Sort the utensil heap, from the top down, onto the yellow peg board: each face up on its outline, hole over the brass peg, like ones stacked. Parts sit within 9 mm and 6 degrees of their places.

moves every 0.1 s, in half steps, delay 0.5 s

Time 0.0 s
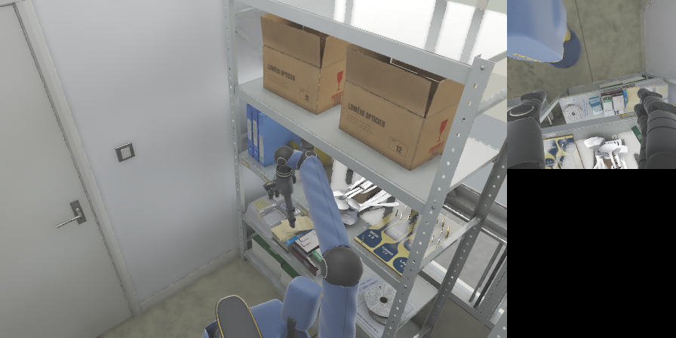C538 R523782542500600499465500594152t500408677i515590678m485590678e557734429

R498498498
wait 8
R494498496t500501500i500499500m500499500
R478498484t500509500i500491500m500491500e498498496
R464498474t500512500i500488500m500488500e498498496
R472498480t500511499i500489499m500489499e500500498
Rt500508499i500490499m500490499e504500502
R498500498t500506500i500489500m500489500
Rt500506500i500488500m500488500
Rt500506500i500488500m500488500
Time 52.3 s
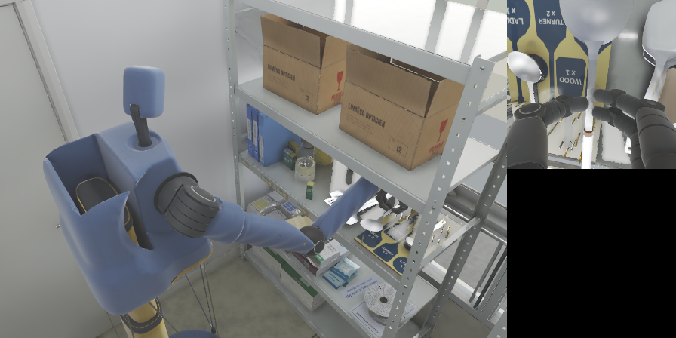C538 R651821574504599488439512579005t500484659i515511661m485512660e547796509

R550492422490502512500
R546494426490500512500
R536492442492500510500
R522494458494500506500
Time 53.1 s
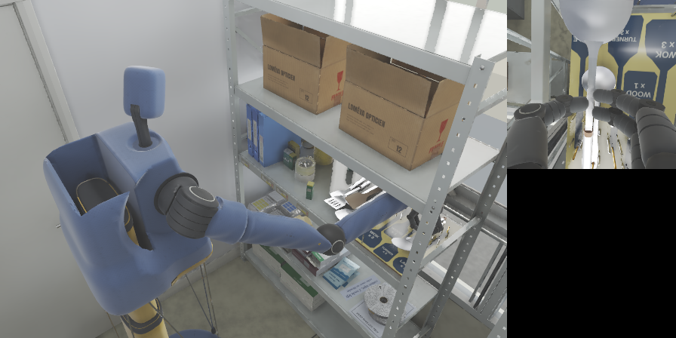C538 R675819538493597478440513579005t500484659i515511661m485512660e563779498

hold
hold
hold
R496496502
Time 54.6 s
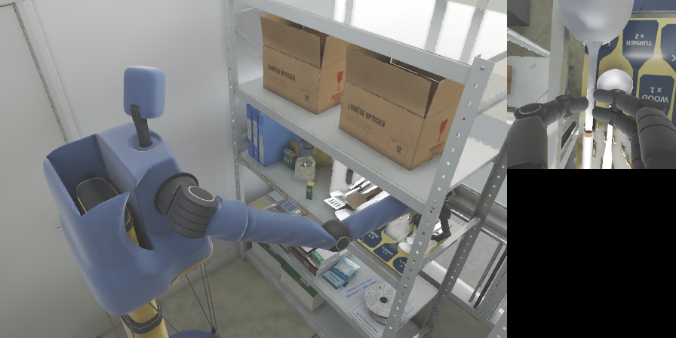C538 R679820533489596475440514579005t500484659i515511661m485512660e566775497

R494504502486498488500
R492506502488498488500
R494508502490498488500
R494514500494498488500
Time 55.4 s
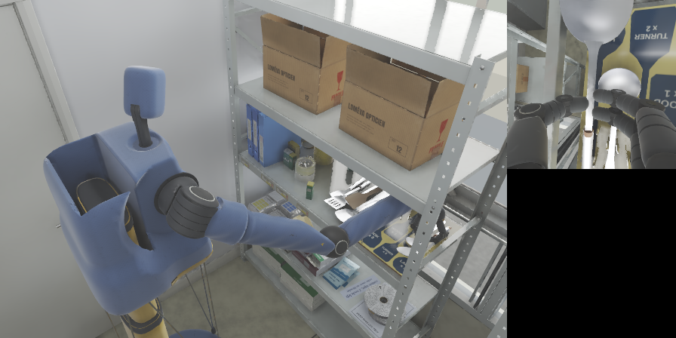C538 R678825533501593463441530575005t500484659i515511661m485512660e564780493

R494508500
hold
hold
hold
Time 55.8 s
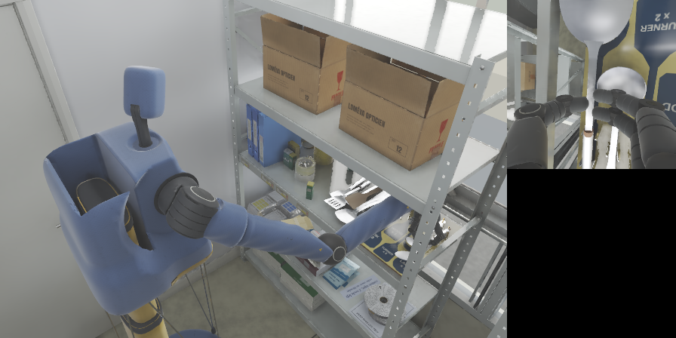C538 R678829533508592462443535574005t500484659i515511661m485512660e562784491

Rt500505497i500496498m500496498
Rt500499500i500499500m500499500
Rt500498500i500502500m500502500
Rt500497500i500503500m500503500
Rt500494500i500508500m500507500
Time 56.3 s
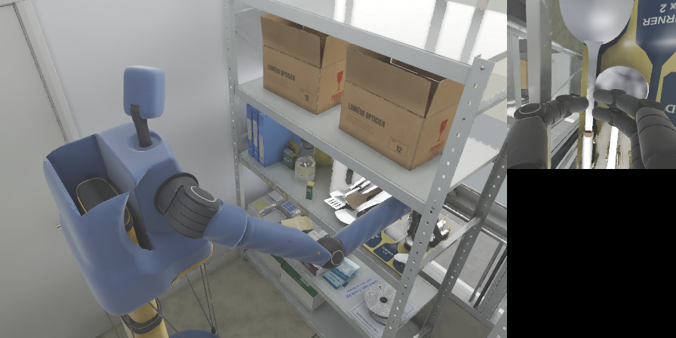C538 R678831533511592463444536575005t500484659i515511661m485512660e560788489

Rt500496500i500507500m500507500
Rt500498499i500505499
hold
hold
hold
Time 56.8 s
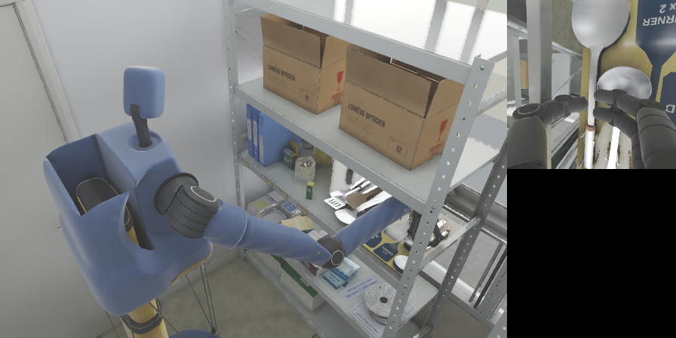C538 R677831533511592463444536575011t500481659i515515661m485515660e560788489

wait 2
R494484504
R488474514502500500500
R472478532506500502500
R454490552512502504500
R440496568516502506500
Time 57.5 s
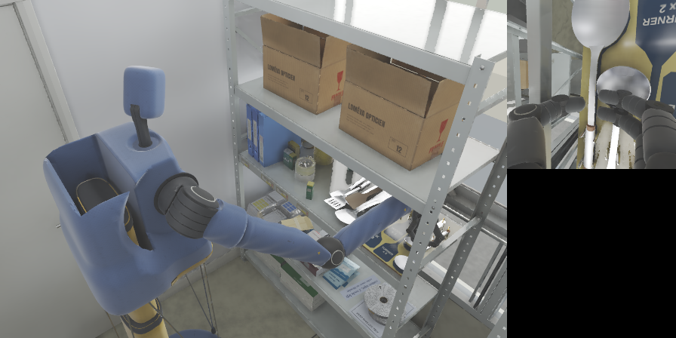C538 R678831533511592463444536575018t500479658i515519660m485520660e560788489

R430498578518502506500
R428498582520502506500e468526544
R428500582522502508500
R430500580522502508500
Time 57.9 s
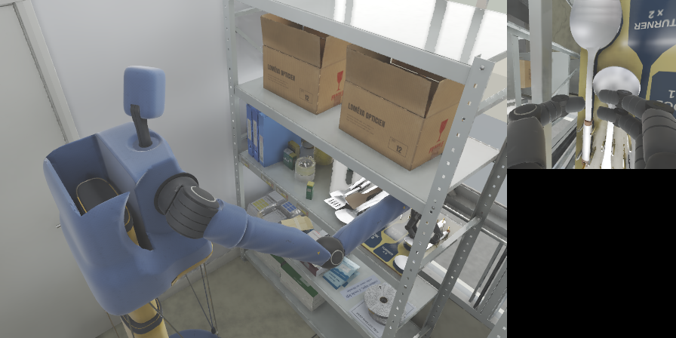C538 R674828538510594466444533576018t500479658i515519660m485520660e558790491

R430504580522502508500
R428504580522502510500
R430504580522502508500
R432506578520500506500
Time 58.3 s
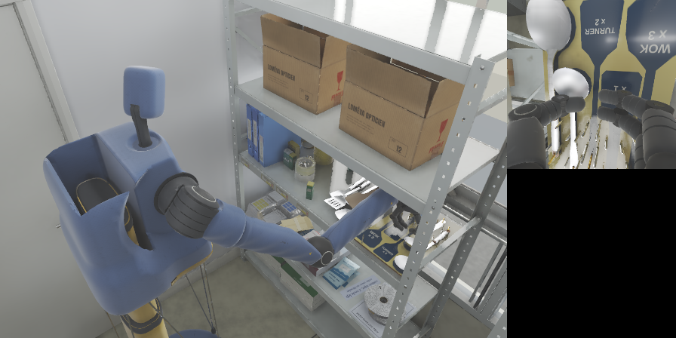C538 R661828553506598479444521580018t500479658i515519660m485520660e551796497

R434506576516500506500
R434506572510500506500
R442506566506500506500e476502536
R454506554504500504500
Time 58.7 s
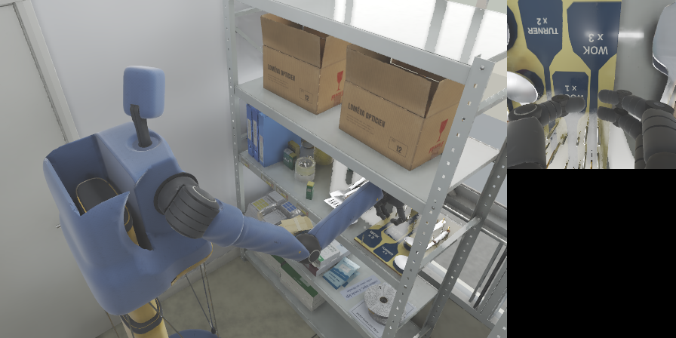C538 R643829573498600498444501583018t500479658i515519660m485520660e537805511

R468502536502502502500
R480500518502500502500
R492496506
hold
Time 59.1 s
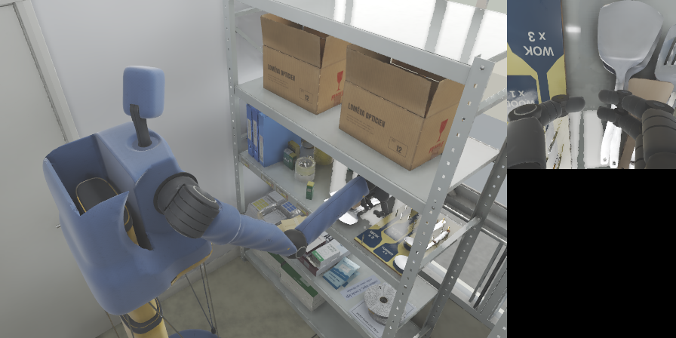C538 R629832590494599509445490583018t500479658i515519660m485520660e528809520

hold
R498508498502502506500t500497500i500504500m500503500
R500520498504502510500
R500522498502502508500i500503500
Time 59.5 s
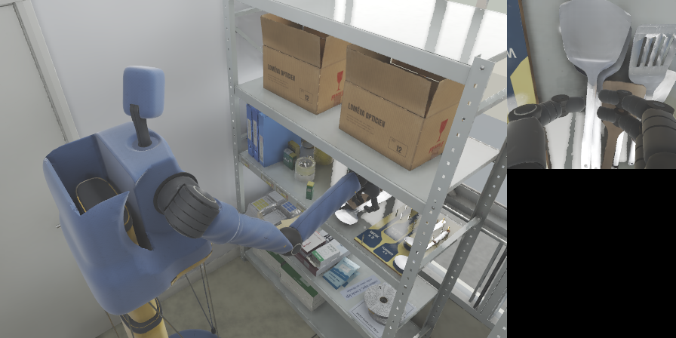C538 R623833596492599510445487582018t500479658i515519660m485520660e526809522

R498516500498500504500
R500506496
R502498490496500500500
R506498484494500496500
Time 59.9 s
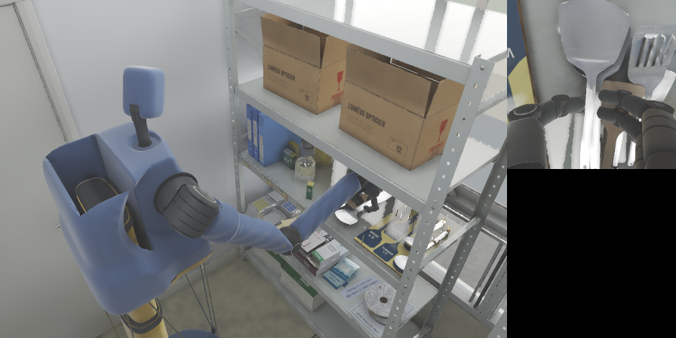C538 R623833596490599511446485583019t500478658i515520660m485520660e526809523

R508498484490498494500
R506496486488498492500
R504494488486500490500
R502496492486500490500
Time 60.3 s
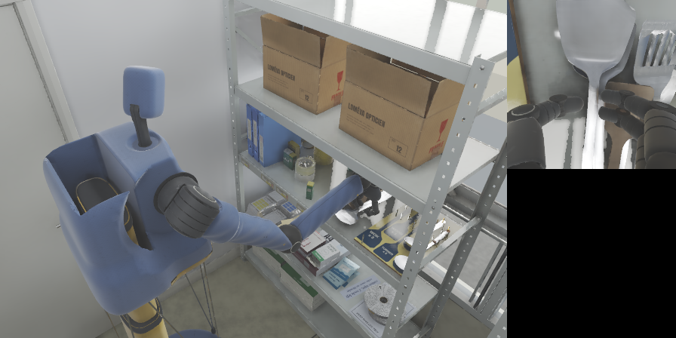C538 R624838595486598511447483583024t500476658i515523660m485522660e526808524

R502496492488500492500
R500496496
R498496498498500498500i500499500
hold
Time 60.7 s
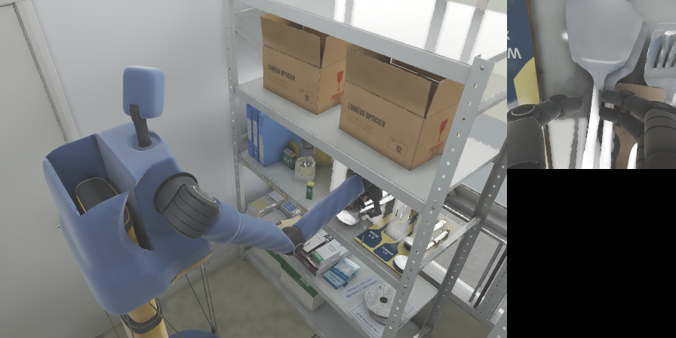C538 R626838592490599504445491583025t500476658i515523660m485523660e529808521

hold
R496496504500502500500
R494496506498506500500
R494496506496506498500
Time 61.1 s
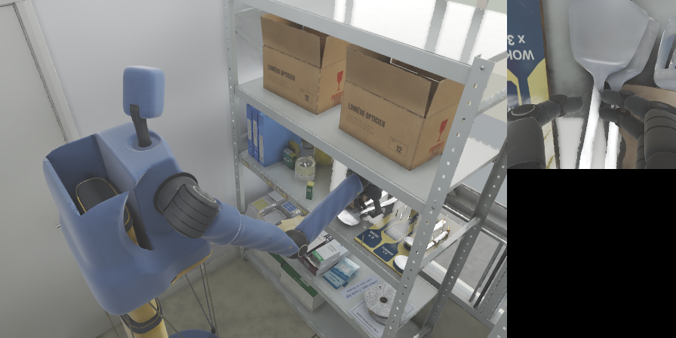C538 R627837591496600496445501584025t500476658i515524660m485523660e531808517

R494496506498506498500
R494498508498506498500
R494498506498506498500
hold
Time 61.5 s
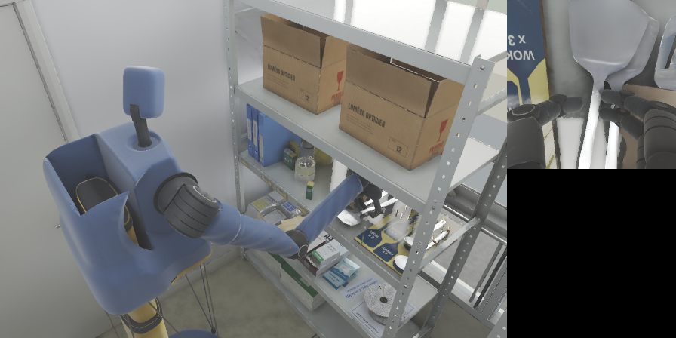C538 R627837591496600496446501584025t500476658i515523660m485523660e532807517

R496498502m500501500
hold
hold
Rt500504500i500496500m500497500
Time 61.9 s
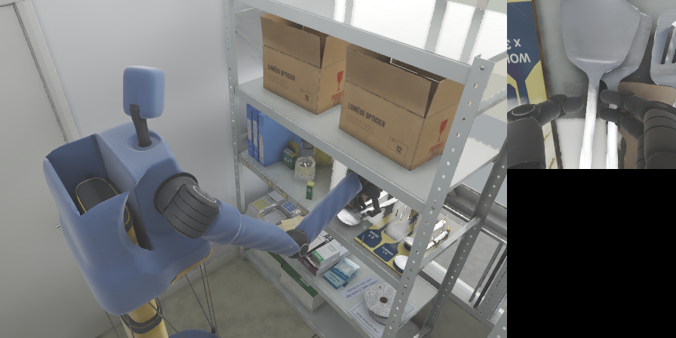C538 R627837592497600494450504587024t500476658i515523660m485523660e532807517

Rt500505500i500495500m500496500
Ri500495500
Rt500503500i500495500m500496500
Rt500503500i500495500m500496501
Rt500503500i500495500m500496501
Rt500503500i500495500m500495500
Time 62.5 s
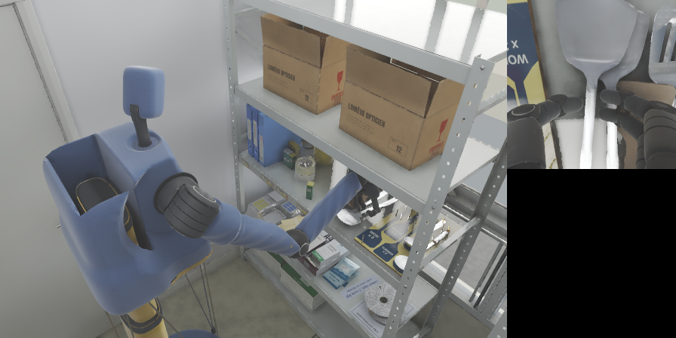C538 R626838593497600494451504587023t500477658i515522660m485522660e532807517

Rt500501500i500495500m500495500
Rt500499500i500500499m500495500
Rt500501499i500499499m500500499
Rt500504498i500497498m500499498
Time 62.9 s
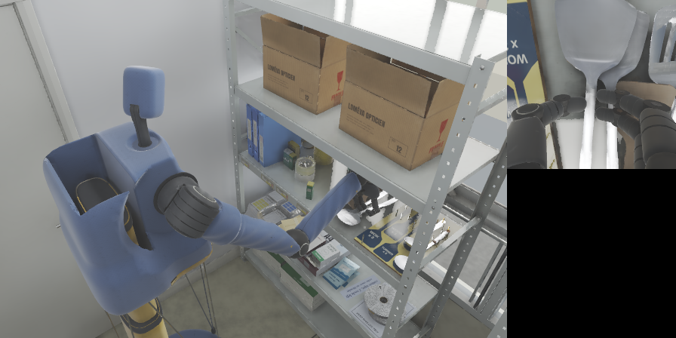C538 R626838593497600494451504587011t500482659i515515660m485516660e532807517

hold
Rm500498499
hold
hold
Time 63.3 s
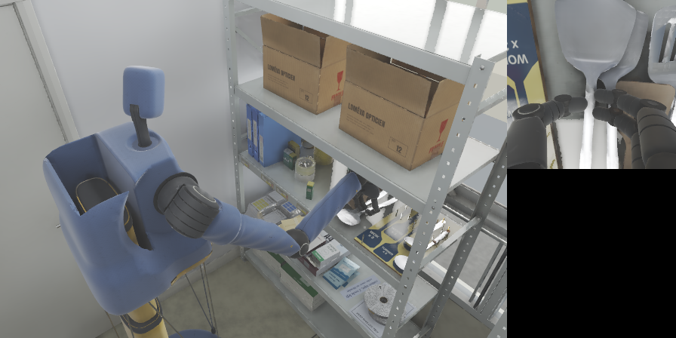C538 R626837593497600494451504587008t500482659i515513660m485512661e532807517

R496494500500500498500
R496488500502500496500
R496480500502500496500
R496474500502500494500
R496470500504500494500t500504498i500496498m500497499
R496472500504500494500
R496480500t500505498i500495497m500496498
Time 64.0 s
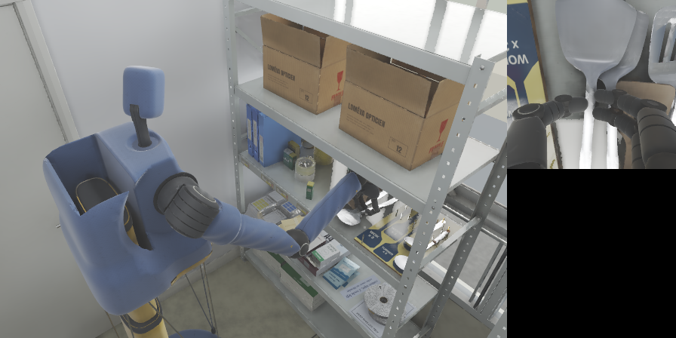C538 R626837593497600493451504587007t500483658i515513660m485513660e532807517

R496490500
Ri500494497m500495498
Rt500506497i500493497
R498494498t500507496m500494497
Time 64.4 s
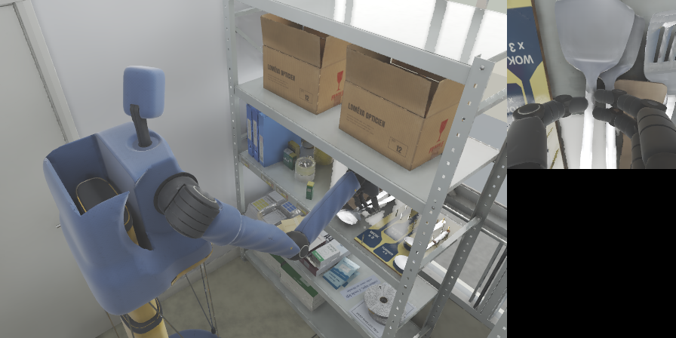C538 R626832593502600496452504587007t500483659i515512660m485513660e532809515

R504492488502498500500
R514488476504496500500t500508496i500492496m500493497
R522484462506494500500
R530482448508492500500t500509495i500491495m500492496e508500486
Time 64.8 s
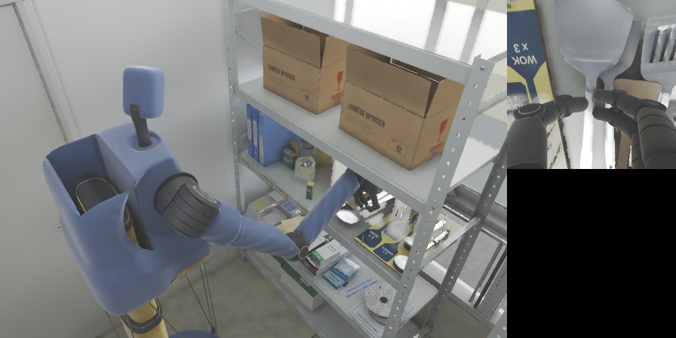C538 R626831593503600497452504587006t500484659i515512660m485512660e532809514

R536482438510490500500e508500486
R540482434512488502500e508498490
R536486436510490502500
R532488444508494500500
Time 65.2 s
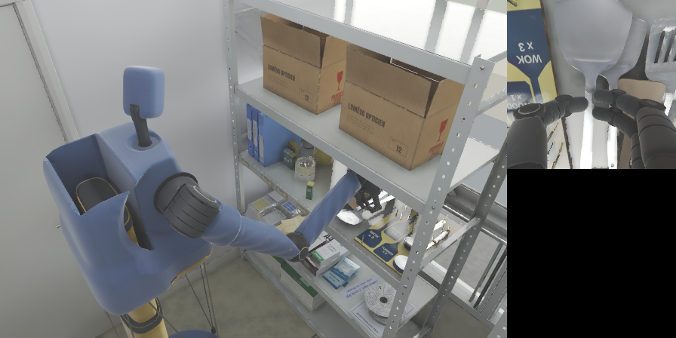C538 R628830590503600498450503587006t500484659i515512660m485512660e532809514

R524492456504496498500
R516494470502496498500
R508496484500498498500
hold
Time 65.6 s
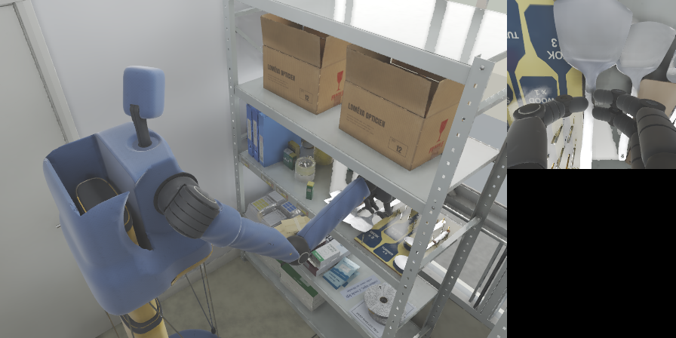C538 R638827576501600508443494582006t500484659i515512661m485512661e533810510

hold
hold
R494500500502502500500
R494506500504502500500
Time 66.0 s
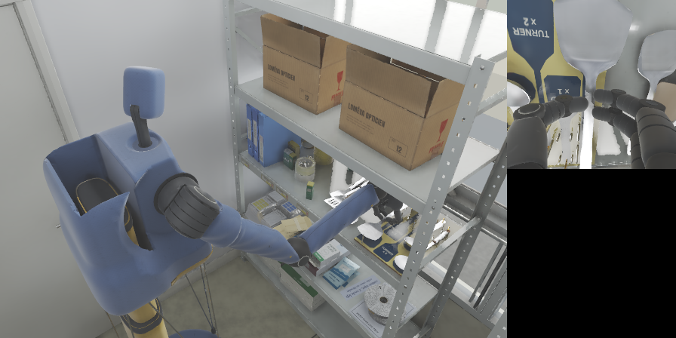C538 R643826567501599512440491580006t500484659i515512661m485512661e533810509

R496508500
R496504500500500500500
R496508500498500504500
R498514500494500508500
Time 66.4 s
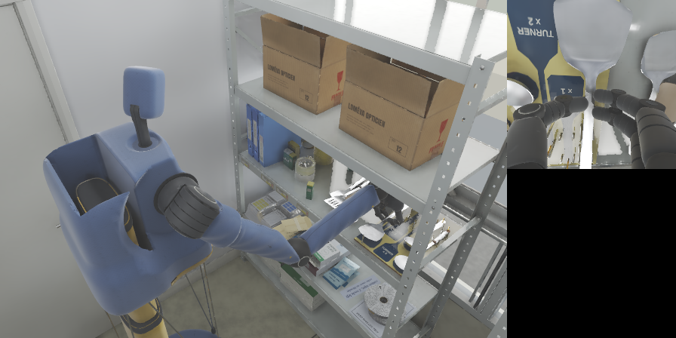C538 R643826567502599511440492580006t500484659i515512661m485512661e533810508

R498516502492500510500
R498516502492500510500
R498514500494500508500
R498510500496500508500
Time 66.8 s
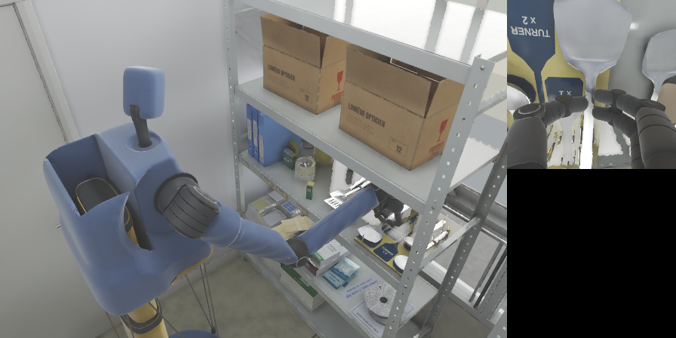C538 R643829567501599513441490580006t500484659i515512661m485512661e532811509

R496504500
R496498500498500500500
hold
R496496500500500500500
